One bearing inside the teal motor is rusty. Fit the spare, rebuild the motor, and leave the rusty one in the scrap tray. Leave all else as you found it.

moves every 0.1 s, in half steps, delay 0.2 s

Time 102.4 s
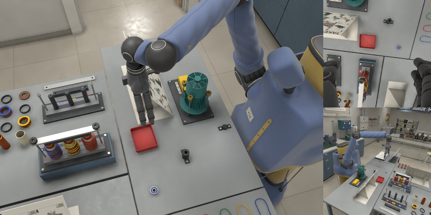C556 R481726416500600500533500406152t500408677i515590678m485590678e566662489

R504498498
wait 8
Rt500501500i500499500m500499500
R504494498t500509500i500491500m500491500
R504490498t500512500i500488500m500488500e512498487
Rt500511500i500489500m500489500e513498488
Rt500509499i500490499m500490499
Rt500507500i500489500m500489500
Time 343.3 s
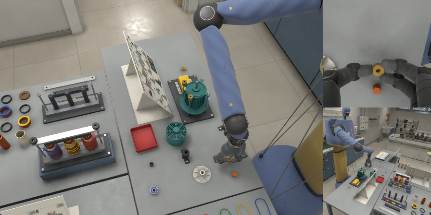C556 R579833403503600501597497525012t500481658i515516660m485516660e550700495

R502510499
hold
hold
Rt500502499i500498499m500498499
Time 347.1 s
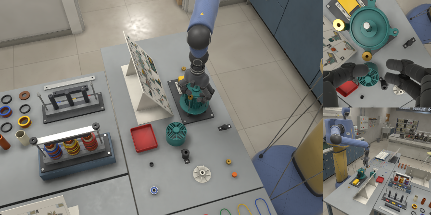C556 R537783466502600498588497453031t500472658i515526660m485526660e565665565

R496548506
R502548499
R504536498501502502500e490480485
R504516498
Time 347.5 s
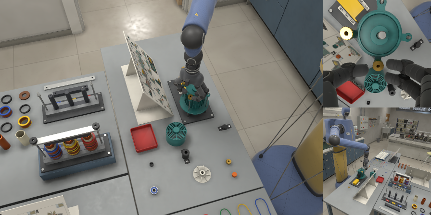C556 R534792469502600499587497451031t500472658i515526660m485526660e566669566

hold
hold
hold
R504498498t500505500i500496500m500496500
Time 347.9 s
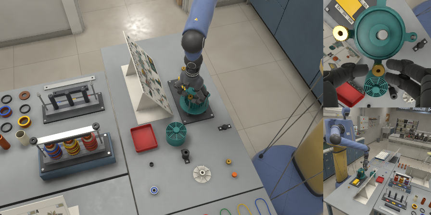C556 R534794469502600499587498450031t500472658i515526660m485526660e565665564

Rt500506500i500495500m500495500
Rm500495500
Rt500503500i500495500m500495500
Rt500502500i500495500m500495500
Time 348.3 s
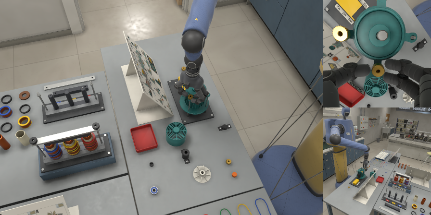C556 R534794469502600499587498450022t500477658i515522660m485522660e565665564

R504496498t500502500i500495500m500495500
Rt500503500i500495500m500495500
Rt500499500i500495500m500495500
Ri500495500m500499500
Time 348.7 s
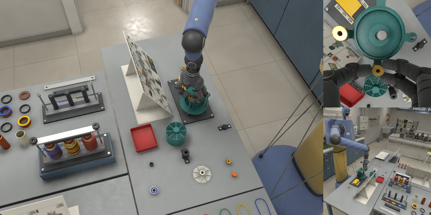C556 R535794469502600499587498450015t500479659i515517660m485517660e565665564

Rt500501499i500500499m500499499
Rt500504498i500500499m500499498
Rt500505498
Ri500498499m500497499
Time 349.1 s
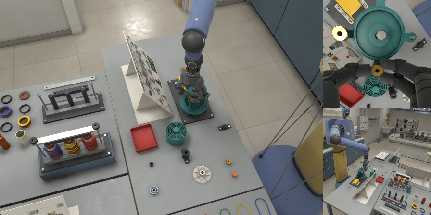C556 R535794469502600499587498450014t500479658i515516660m485515660e565665564

Ri500497499
R504490498
R504482498t500503499
R504472498t500504499i500497499
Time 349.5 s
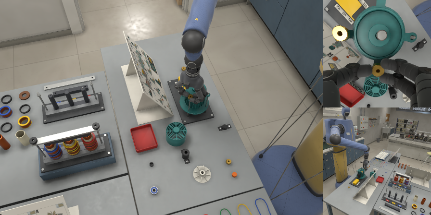C556 R535794469502600499587498450013t500480658i515516660m485515660e565665564

R502468499m500497499
R501474497
Ri500496498m500496498
hold
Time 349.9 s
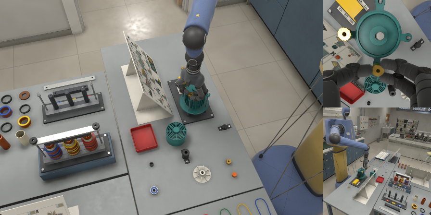C556 R535789469501600499587498450012t500480658i515516660m485515660e565663565

hold
R501486491t500504498
R495478478500504500500
R487486451500508500500
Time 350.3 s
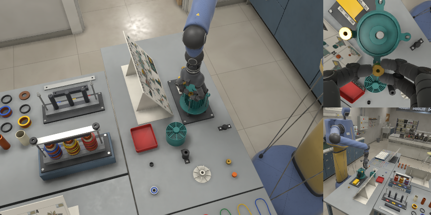C556 R535788468502600499587498450012t500480658i515515660m485515660e565662564

R480504428502514499500
R474520409502518499500m500496498e455516415
R469526403500524500500e457520410
R471532402501528502500
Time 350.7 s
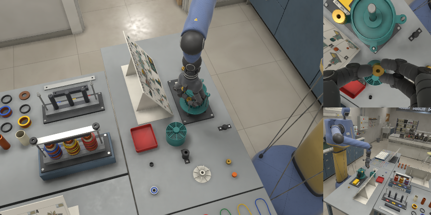C556 R530789455502600499582497442012t500481658i515515660m485515660e558664551

R473538401499530503500
R471540402499532503500
R470544406499534503500
R472548404499534503500e479544407
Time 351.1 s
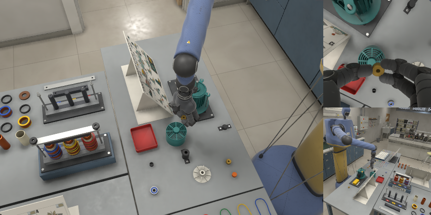C556 R523797435502600499567498426012t500481658i515515660m485515660e551671532

R473552407499534503500
R473556412499532503500
R474562415501530502500
R476568419501528502500
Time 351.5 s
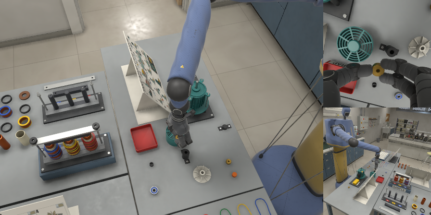C556 R517808415502600498548497412012t500481658i515515660m485515660e547680512

R479572427499526503500
R484580444499522503500e511564431
R489578463499518503500e512558443
R494564481e512546465
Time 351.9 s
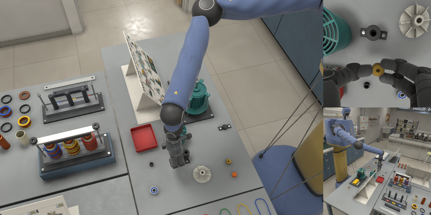C556 R512824400502600498530498405012t500481658i515515660m485515660e548693493

R500544494498504505500e507532484
R503530501
R503520501
R502508499500500500500
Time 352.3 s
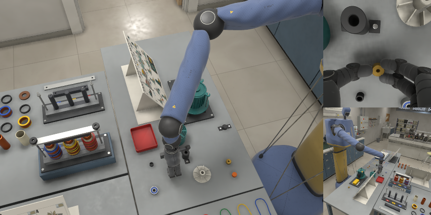C556 R511835398501600498526498403012t500481658i515515660m485515660e550700489

R502502499
hold
hold
Rt500503499m500498500
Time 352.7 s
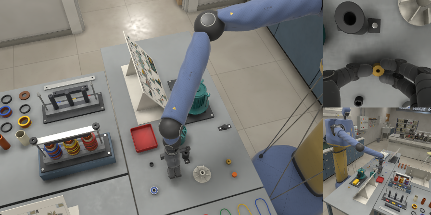C556 R511836397501600498526497403012t500481658i515515660m485515660e550701488

Rt500501500i500499500m500499500
Rt500499500i500501500m500501500
Rt500498500i500502500m500502500
Rt500496500i500504500m500503500
Rt500495500i500505500m500504500
Rt500493500i500510500m500511500
Rt500496500i500507500m500509500
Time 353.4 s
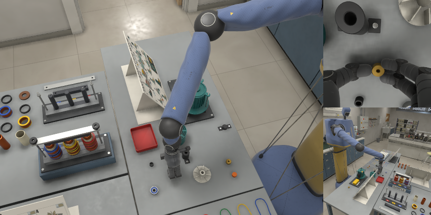C556 R511837398501600498526498403017t500478659i515518660m485517660e550701488

Rm500506500
hold
hold
hold
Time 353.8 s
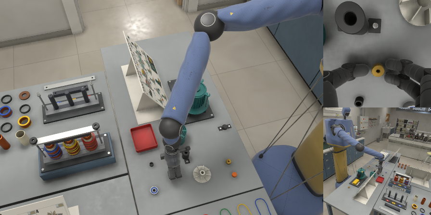C556 R511837398501600498526497403031t500473659i515526660m485526660e550701488

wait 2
R502474499
R503450501500496500500
R505426513500486500500
R509416527500474500500
R510410546500460500500e488430550
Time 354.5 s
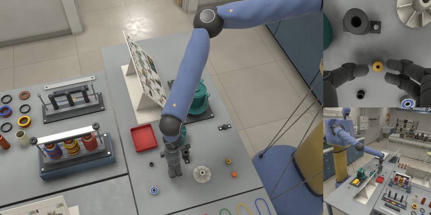C556 R512828399501600498530497405031t500473659i515526660m485526660e549696492

R514414561500452500500
R516416571501444497500
R516422578501440497500
R515426578501434497500
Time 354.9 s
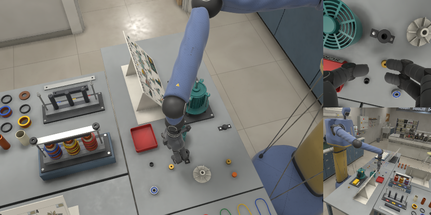C556 R514811411501600498559498419031t500473659i515526660m485526660e547680506

R519430583501432497500e507432571
R519432585502428499500e510432573
R520436587502426499500e516434571
R520438591501424497500e521440578
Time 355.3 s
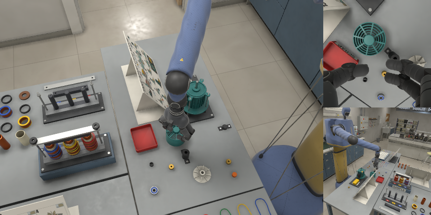C556 R517796428501600499590498456031t500473659i515526660m485526660e548666523

R518440592501424497500e525440578
R521448593501426497500e528448575
R521450595502426499500e533452575
R520452596502428499500e537458580
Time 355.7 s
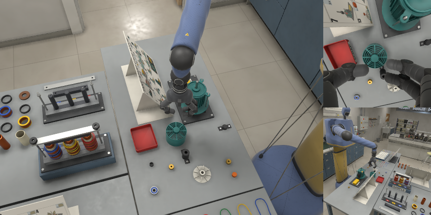C556 R521785448502600500600498510031t500473659i515526660m485526660e554653540

R521458599501430497500e541462578
R522466601501436497500
R522474601502440499500
R521490599502446499500
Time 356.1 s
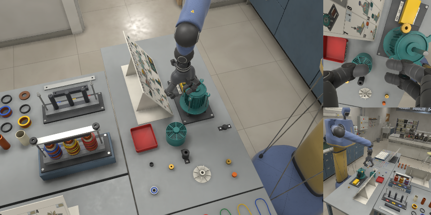C556 R525777469502600501583498556031t500473659i515526660m485526660e563644557

R521510593502452499500
R517536569502460499500e528512547
R512554545500468500500e514538529
R506562519500482500500e502560514
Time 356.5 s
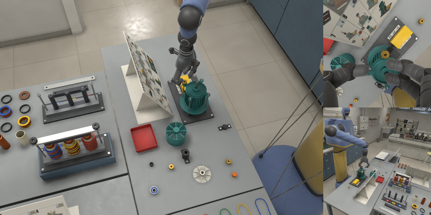C556 R528779488501600502557498582031t500473659i515526660m485526660e572644572

R503562507502492499500e496556506
R503550501e491540495
R504534498e493522494
R504514498
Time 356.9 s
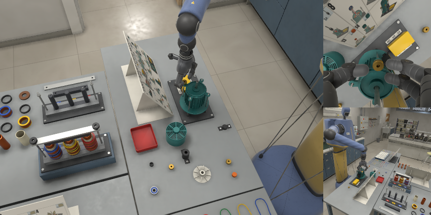C556 R528792491502600503550497587031t500473659i515526660m485526660e571654573

hold
R504496498
hold
hold
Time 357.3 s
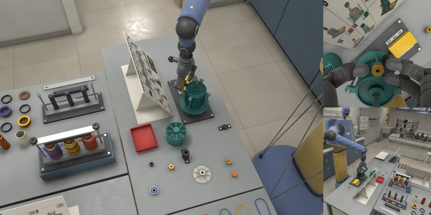C556 R529794491502600502550497587031t500473659i515526660m485526660e571655572

hold
Rt500507500i500495500m500495500
R501496497
Ri500495500m500495500
Rt500503500i500495500m500495500
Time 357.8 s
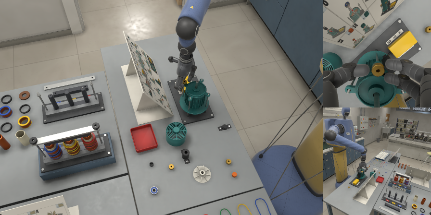C556 R528794491502600502550497587023t500477659i515523660m485523660e571655572

Ri500495500m500495500
Rt500502500i500495500m500495500
Rt500498500i500499500m500495500
Rt500500499m500500499
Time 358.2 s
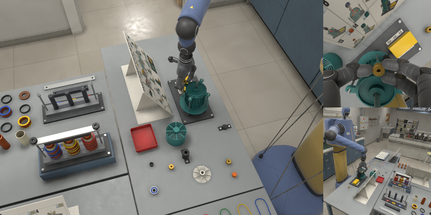C556 R528794491502600502550497587015t500480659i515518660m485518660e571655572

Rt500502498i500498499m500499499
hold
Rt500502499
Ri500498499m500498499
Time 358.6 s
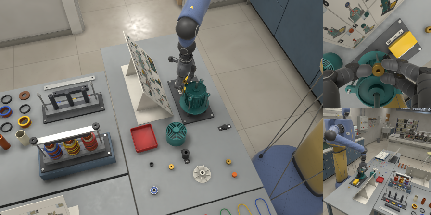C556 R528794491502600502550497587015t500480658i515517660m485517660e571655572

hold
Rt500503499i500497499m500497499
Rm500497499
Ri500497499
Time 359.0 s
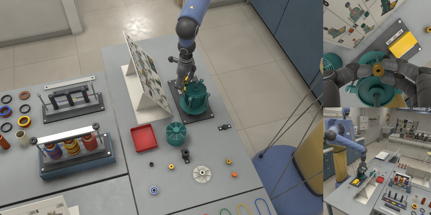C556 R528794491502600502550497587014t500480658i515517660m485517660e571655572

Rt500503499i500496499m500497499
hold
hold
R504490498m500497499
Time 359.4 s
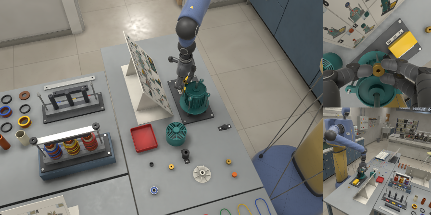C556 R528794491502600502550497587013t500481658i515516660m485516660e571655572

R504482498t500504499
R502472499i500496498
R502466499
R504474498
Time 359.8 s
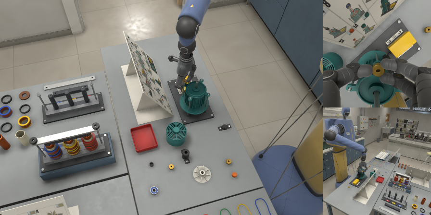C556 R528792491501600502550497587012t500481658i515516660m485516660e571653573

Rt500504498
hold
hold
hold
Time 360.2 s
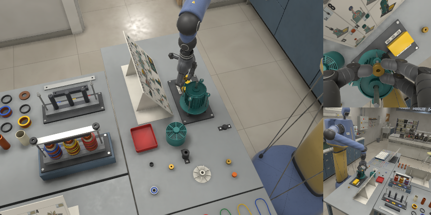C556 R529789491501600502550497587012t500481658i515516660m485516660e572652574

R500484504500504500500
R497472514500512500500
R493482535500524500500
R487504557500538500500
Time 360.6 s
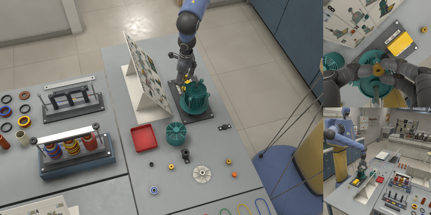C556 R528786492502600502553497585012t500481658i515516660m485516660e573651575

R482526578500556500500e533524545
R480538584501570502500e533528543
R480542579501576502500e531534539
R483542574501578502500e525534531
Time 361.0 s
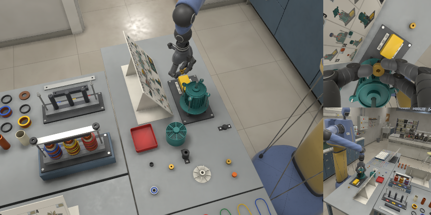C556 R524791507502600501580497559012t500481658i515516660m485516660e579655584

R487542568500578500500
R485538564501578502500
R486542562503576501500
R486540562503576501500
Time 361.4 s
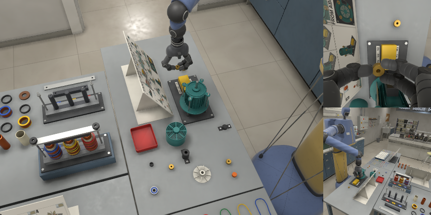C556 R520800522503600500600497506012t500481658i515516660m485516660e585662590

R486542562501576502500e518526517
R487544564501578502500
R485544564501578502500
R486548566501576502500
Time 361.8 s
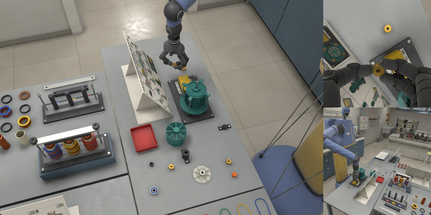C556 R516810535503600499588497452012t500481658i515516660m485516660e588668594

R484554567501576502500
R484560571501574502500e508536503
R483560565501564502500e504534498
R488558557501550502500e494534491
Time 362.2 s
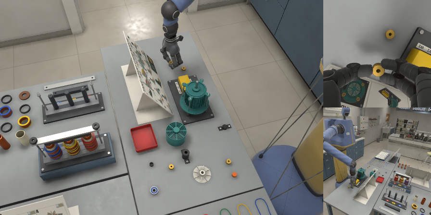C556 R513822550502600498549497413012t500481658i515516660m485516660e591675596

R495550535501530502500
R499536513501514502500
R504526498
R503518497
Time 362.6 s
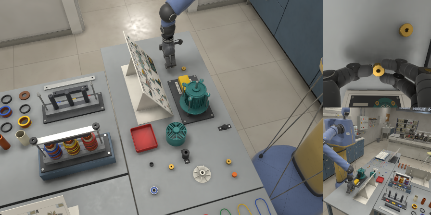C556 R511834558502600497525497403012t500481658i515516660m485516660e590681594

hold
hold
hold
R502498499
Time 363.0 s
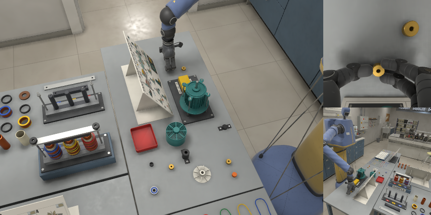C556 R511837558501600498525497403012t500481658i515516660m485516660e590682594

Rt500503498i500497498m500498499
Rt500501500i500499500m500499500
Rt500499500i500501500m500501500
Rt500498500i500502500m500502500
Rt500496500i500503500m500504500
Rt500495500i500504500m500505500
Rt500493500i500509500m500509500
Rt500495500i500507500m500507500
